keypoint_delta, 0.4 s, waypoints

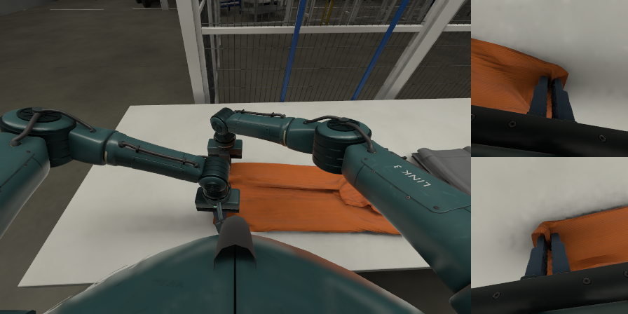R -35 526 425, -1 100 1, 100 1 -4, 8. L -44 526 235, 0 100 0, -100 0 5, 8. Base. Head 0 48. Camera 1343, 0 74 67, 100 0 0

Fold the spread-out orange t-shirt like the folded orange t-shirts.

R501503500506500500497500500 L502503500502500500493501500 B500500500
